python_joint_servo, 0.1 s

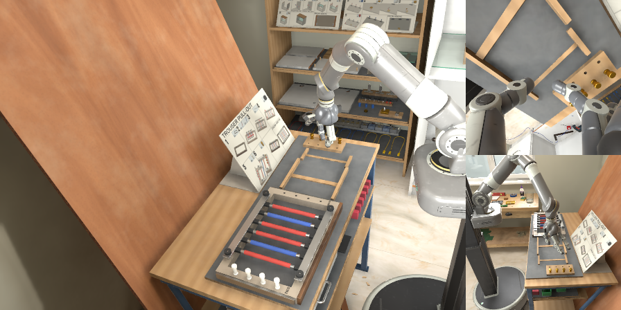R joints 6 42 -41 107 26 50 -19, 476 -341 1001, 2 -4 -100, 45 -89 5, 28, tips 0 -27 176, 30 125 157, 0 25 178, -30 119 162. Torso joints 878. Base. Camera 372 1226 2060, 26 -78 -58, -97 -23 -12
arm.servo_j([0.111, 0.735, -0.723, 1.872, 0.450, 0.870, -0.331])
arm.gripper.move(0.028)
arm.move_thumb(0.000, -0.027, 0.176)
arm.move_index(0.030, 0.125, 0.157)
arm.move_middle(0.000, 0.025, 0.178)
arm.move_ring(-0.030, 0.119, 0.162)
torso.move(0.878)
base.move(0.000, 0.000, 0.000)

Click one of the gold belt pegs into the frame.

arm.servo_j([0.256, 0.771, -0.702, 1.792, 0.431, 0.904, -0.427])
arm.move_ring(-0.030, 0.122, 0.159)
